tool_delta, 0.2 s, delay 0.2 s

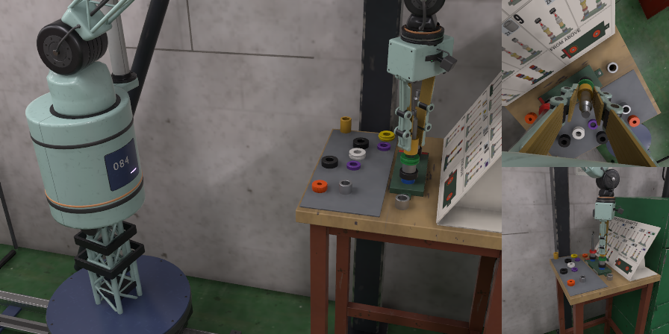R 345 657 1268, -1 100 0, -85 0 -52, 31. Base. Camera 1653, -3 49 87, 100 5 0

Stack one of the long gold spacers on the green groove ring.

R500500510500501500494
